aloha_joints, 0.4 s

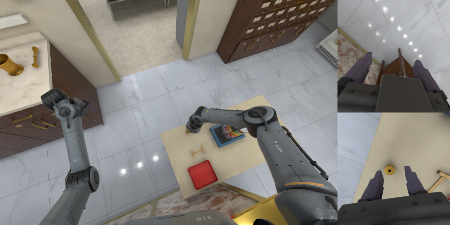R joints 60 22 -121 66 -41 -10 -4, 423 -198 69, -1 0 -100, -62 -79 0, 48. L joints 20 14 9 88 26 -112 16, 508 431 332, 0 0 -100, 81 -58 0, 94. Torso joints 643. Base. Camera 216 -6 1010, 36 -4 -93, -11 -99 0
[0.345, 0.240, 0.162, 1.528, 0.462, -1.953, 0.281, 1.00, 1.052, 0.384, -2.116, 1.150, -0.719, -0.166, -0.074, 0.51, 0.643, 0.000, 0.000, 0.000]

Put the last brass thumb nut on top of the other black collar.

[0.345, 0.239, 0.162, 1.528, 0.462, -1.953, 0.280, 1.00, 0.999, 0.281, -2.153, 1.013, -0.674, -0.127, -0.182, 0.51, 0.643, 0.000, 0.000, 0.000]
